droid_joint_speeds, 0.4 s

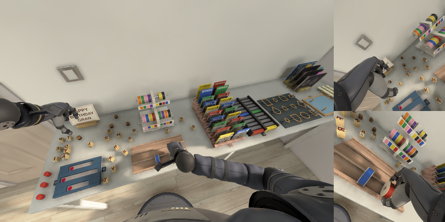R joints 17 33 -69 120 -6 -77 66, 365 -67 836, 0 0 -100, 99 15 0, 31, tips 15 15 124, 15 77 125, 6 44 72, -10 40 64, -21 39 58. L joints 80 86 -79 134 61 -67 54, 440 320 1106, 0 0 -100, -100 0 0, 38, tips 15 -10 124, 15 -83 125, 6 -43 74, -10 -41 66, -22 -40 59. Torso joints 800. Base. Camera 126 -10 1506, 64 -8 -77, -13 -99 0

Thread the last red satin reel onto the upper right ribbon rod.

[0.14, 0.03, 0.07, 0.25, 0.19, -0.26, -0.07, 0.84, 0.000, 0.016, -0.003, 0.002, -0.015, -0.003, 0.000, 0.000, -0.006, 0.000, 0.000, -0.007, -0.001, 0.000, -0.006, 0.00, 0.00, 0.00, 0.00, 0.00, 0.00, 0.00, 0.60, 0.000, 0.000, 0.000, 0.000, 0.000, 0.000, 0.000, 0.000, 0.000, 0.000, 0.000, 0.000, 0.000, 0.000, 0.000, 0.000, 0.000, 0.000, 0.000]
